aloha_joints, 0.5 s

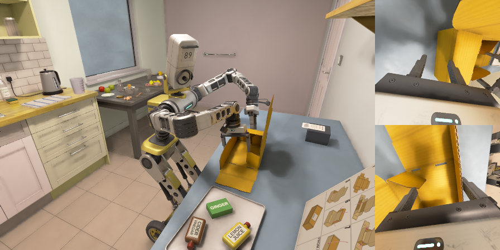R joints 108 38 -97 113 -88 86 -14, 427 -123 917, 21 -3 -98, -98 3 -21, 106. L joints 122 44 -118 107 115 -53 48, 467 111 938, 21 -41 -88, -14 -91 39, 53. Torso joints 298. Base. Camera 583 -982 1434, -40 82 -42, 90 43 -2
[2.133, 0.774, -2.053, 1.861, 2.011, -0.926, 0.833, 0.48, 1.881, 0.667, -1.700, 1.971, -1.533, 1.501, -0.240, 0.96, 0.298, 0.000, 0.000, 0.000]

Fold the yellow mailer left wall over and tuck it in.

[2.230, 0.572, -2.178, 1.937, 1.714, -0.947, 1.190, 0.37, 1.849, 0.658, -1.703, 1.935, -1.496, 1.490, -0.266, 0.96, 0.296, 0.000, 0.000, 0.000]
